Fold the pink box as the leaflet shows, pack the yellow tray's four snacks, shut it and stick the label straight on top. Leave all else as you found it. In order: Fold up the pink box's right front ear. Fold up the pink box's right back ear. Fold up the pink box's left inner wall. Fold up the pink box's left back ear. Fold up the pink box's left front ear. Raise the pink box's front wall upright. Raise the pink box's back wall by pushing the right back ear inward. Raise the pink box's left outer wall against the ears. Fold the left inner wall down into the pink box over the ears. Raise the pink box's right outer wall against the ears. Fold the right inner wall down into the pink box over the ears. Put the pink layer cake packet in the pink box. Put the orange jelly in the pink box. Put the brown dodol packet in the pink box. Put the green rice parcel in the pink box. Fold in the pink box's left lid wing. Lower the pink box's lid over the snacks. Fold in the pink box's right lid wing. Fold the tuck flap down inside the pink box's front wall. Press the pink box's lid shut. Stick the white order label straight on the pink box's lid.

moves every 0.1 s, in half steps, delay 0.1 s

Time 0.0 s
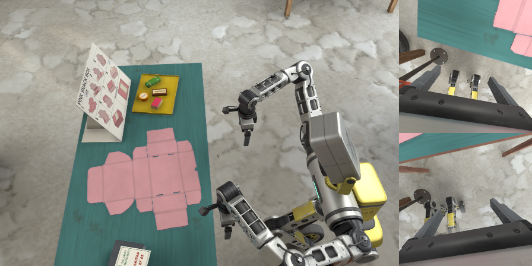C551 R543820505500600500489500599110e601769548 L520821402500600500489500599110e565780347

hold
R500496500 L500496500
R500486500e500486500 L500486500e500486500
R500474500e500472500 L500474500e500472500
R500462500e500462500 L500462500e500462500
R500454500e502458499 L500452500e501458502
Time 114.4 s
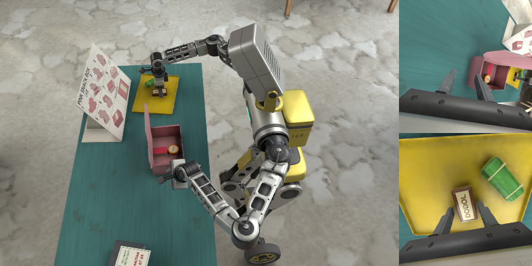C551 R443852600500600500490500599056e513783610 L466819449460583538488454588044e532774371

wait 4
R501498502
hold
R501500502
hold
hold
R500500500500500500497
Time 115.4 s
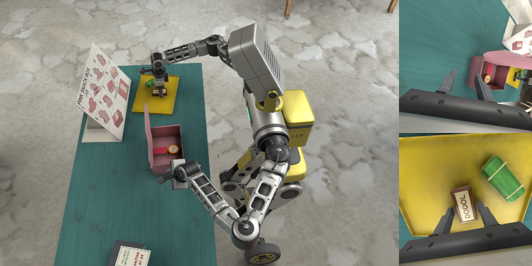C551 R443852600500600500490500599056e513783610 L466819449460583538488454588044e532774371

R500500500500500500496
hold
R500500500500500500497
hold
R500500500500500500497
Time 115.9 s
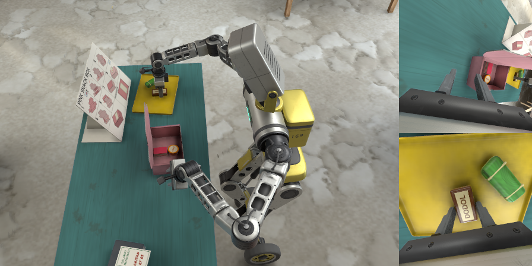C551 R443852600500600500490500599049e513783610 L466819449460583538488454588044e532774371

hold
R500500500500500500497
hold
R500500500500500500497
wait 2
R500494500500500500496
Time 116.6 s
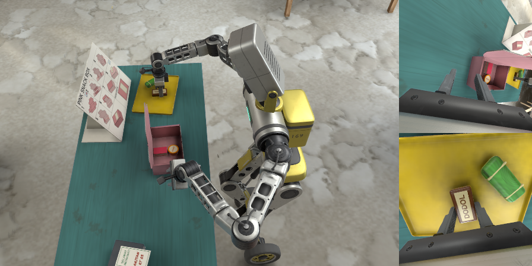C551 R443852600500600500490500599043e513783610 L466819449460583538488454588044e532774371

R500458500500500500509
R499416498
R504392484
R510392462
R520420428
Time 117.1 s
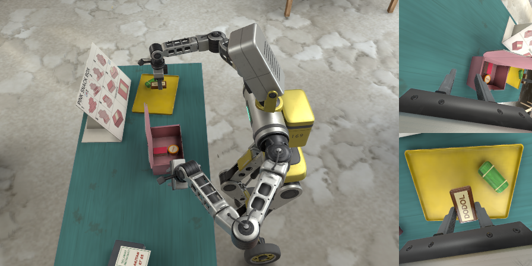C551 R444832596500600500490500599043e515777612 L466819449460583538488454588044e532774371

R527454398e491486496
R533478383499498498500
R532490378
R534496377
R531498377
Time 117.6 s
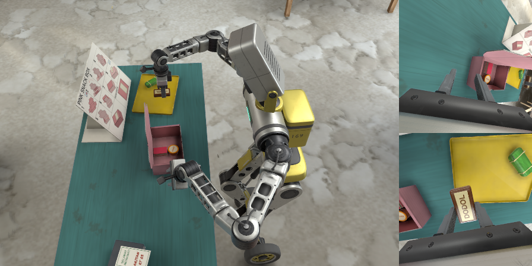C551 R453825566500600500489500599043e510777609 L466819449460583538488454588044e532774371

R527500377500498500500e451506461
R524500376e442504449
R519500375e438506439
R514500375e436508428
R509500374498498501500e438504418
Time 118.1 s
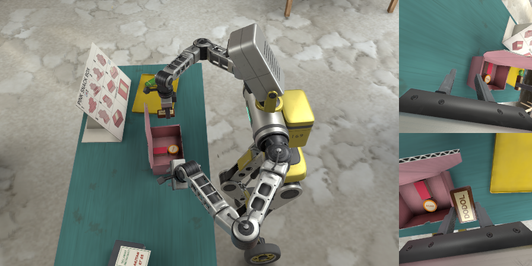C551 R459825532500600501488499599043e494779594 L466819449460583538488454588044e532774371

R507502375
R503506375
R495510375499498498500
R483516377
R476520389
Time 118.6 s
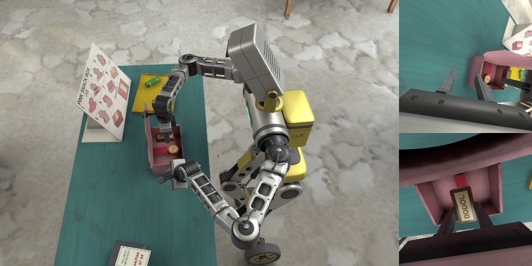C551 R457828495501600501487500599043e481781566 L466819449460583538488454588044e532774371

R482514431
R493506476
hold
hold
hold
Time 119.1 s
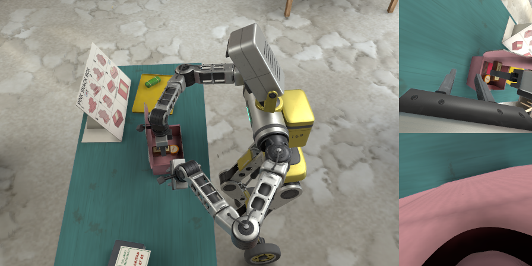C551 R456829489500600500487500599043e479781557 L466819449460583538488454588044e532774371

hold
R500540500
R500580500e505532501
R500594500
R498582501
R500562500
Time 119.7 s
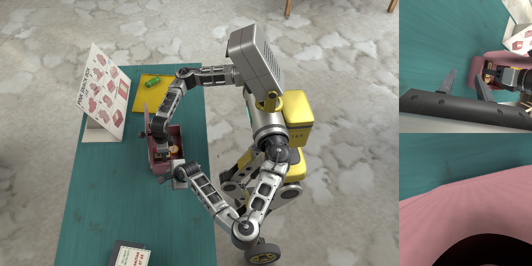C551 R456845489501600500487500599043e481789557 L466819449460583538488454588044e532774371

R500540500499500503510
R501518497498500501506
R500506500500500500500
hold
hold
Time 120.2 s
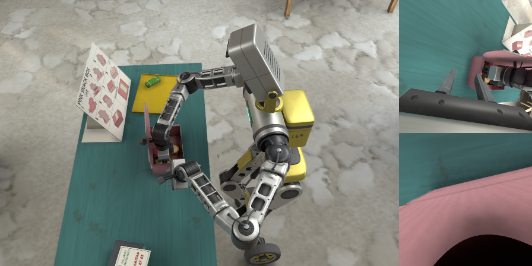C551 R456852489500600500487500599049e482792557 L466819449460583538488454588044e532774371

R500498500
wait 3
R500456500
R500412500
R500390500
R503398510500498500500e491446508
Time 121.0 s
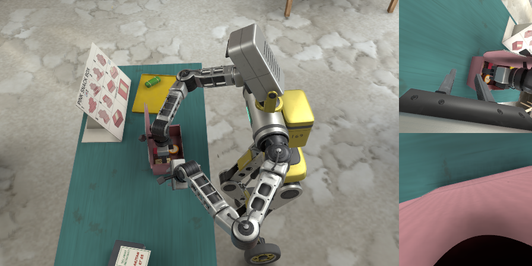C551 R456840489500600500486500599049e480786557 L466819449460583538488454588044e532774371

R513426553500496500500
R523460598502492499503
R520480623501488497500
R511488628499486498500
R502494629500484500500
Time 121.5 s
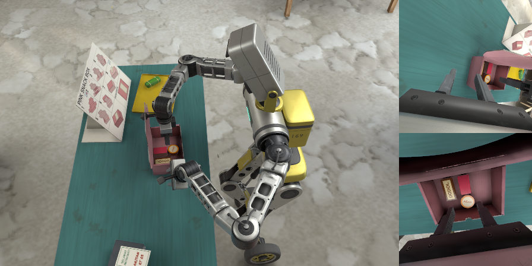C551 R459825510500600500480500598052e486780580 L466819449460583538488454588044e532774371

R495500629502482499500e558490598
R488500628502480499500e561484587
R482500627500480500500
R480500626501482502500
R474500625499482503500
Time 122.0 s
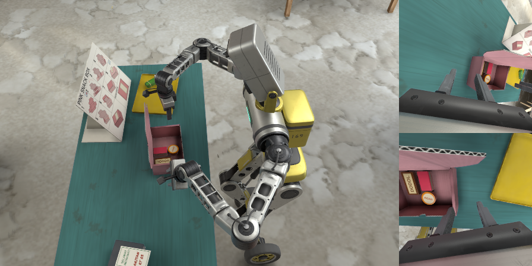C551 R457825545500600499463501593052e503777603 L466819449460583538488454588044e532774371

R466500623498482504500
R460502621499482505500
R457502619499484505500
R455502620499484505500
R455504620499484505500
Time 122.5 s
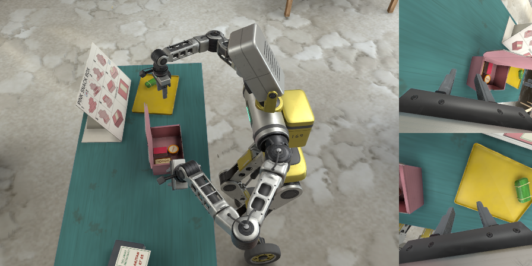C551 R447825578496600497449501586052e514776612 L466819449460583538488454588044e532774371

R457506619497484507500e505492504
R457514616497482507500
R456522614499484505500
R461544602499486505500
R466560588499488505500
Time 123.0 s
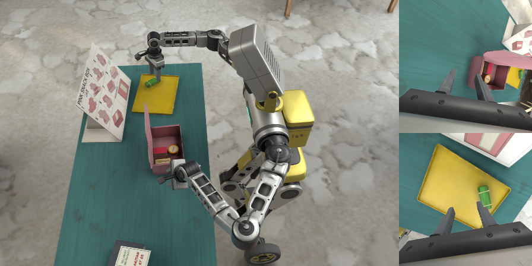C551 R435829610492599493437501578052e510777609 L466819449460583538488454588044e532774371

R477548555499492503500
R491522520501496502500
hold
hold
hold
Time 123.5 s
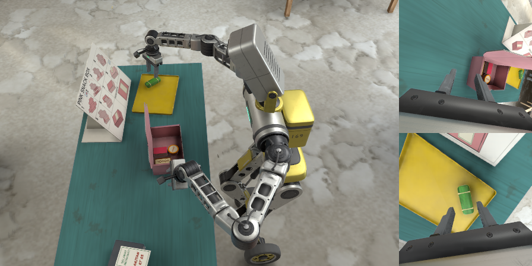C551 R432837619491599491433500574052e507779606 L466819449460583538488454588044e532774371

hold
R499500498
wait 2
R499532498
R501560497500502500500
R500566500
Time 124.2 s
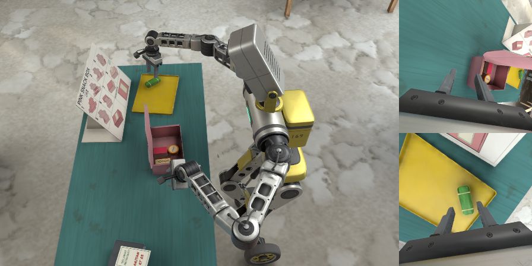C551 R432843619491599492433500575052e506782605 L466819449460583538488454588044e532774371

R501550502
R500536500
R500524500
R500512500
hold
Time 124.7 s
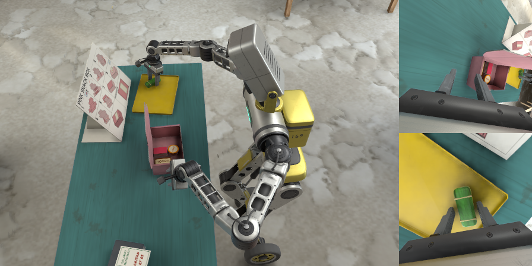C551 R432852619491599492434500575052e505786604 L466819449460583538488454588044e532774371

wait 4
R501498502
hold
hold
hold
R498500501500500500497
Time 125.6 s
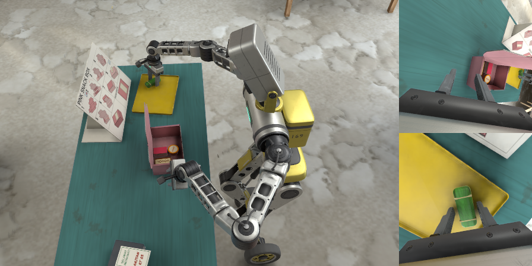C551 R432852619491599492434500575052e505785604 L466819449460583538488454588044e532774371

R500500500500500500496
R500500500
R500500500500500500497
hold
R500500500500500500497
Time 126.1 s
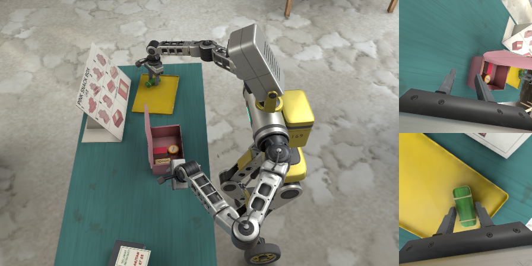C551 R432852619491599492434500575045e505785604 L466819449460583538488454588044e532774371

hold
R500500500500500500497
hold
R500500500500500500497
hold
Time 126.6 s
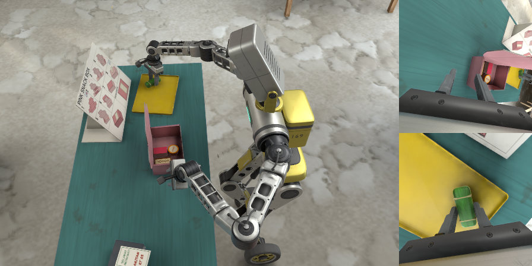C551 R432852619491599492434500575036e505785604 L466819449460583538488454588044e532774371

R500500500500500500497
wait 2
R500478500500500500496 L496498498513484490500
R500438500500500500509 L493492492534458475500
R504406491500502500500e515458521 L490486487550438463500
R510396473501504497500 L487482487556432457500
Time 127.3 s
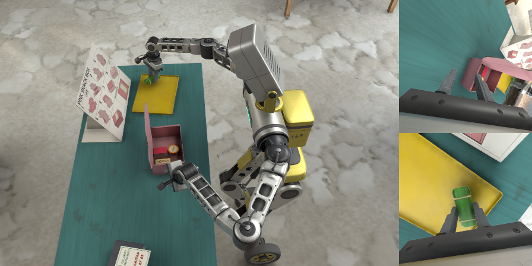C551 R432840619490599492434500575036e507781606 L464818447462580546458441569044e535775370

R519412447501508497500 L486484488557434455500
R530440417502514496500 L483486487555436451500
R539466398504518495500 L482488490555438448500
R540482388501518495500 L482488492556442446500
R539492386501518495500 L480490493555444444500
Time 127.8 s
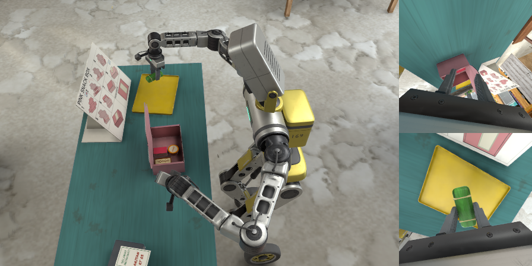C551 R440825596493600496444499583036e515776612 L460814444465569563410456498044e538777368

R539496386501520495500e493496497 L478492494553446441500
R541498385500520493500 L478494499551448437500
R541500385500518493500 L477496500550448435500e489500504
R540500383501518495500 L476498503549450434500
R538500384501520495500 L476498503550454431500
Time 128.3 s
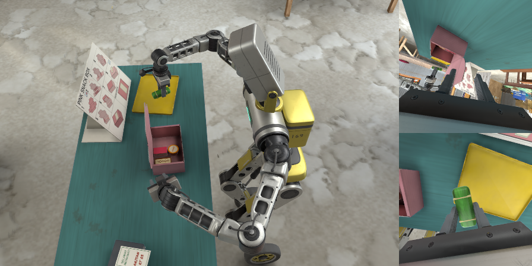C551 R451825566497600499460499592036e510776609 L454812444466555577419525447044e536778369

R534500385500520496500 L477500504551458430500
R528502383500520496500e447504455 L477500504551460430500
R519502379501522497500e440506442 L479500508550462428500
R507504379499522498500e433504426 L479502508551464425500
R489514383499520498500e436508419 L477506509553466424500
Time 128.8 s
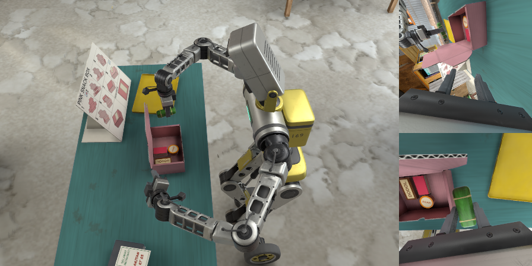C551 R458825534500600500478500598036e495778595 L447812445467537587480587455044e532782372

R468522391500516500500e441516409 L477504509552468423500
R467522417500510500500e459512427 L484502507540476442500
R482512462498504501500e484508465 L492502502519488473500
R494502494e499506494
Re501502502
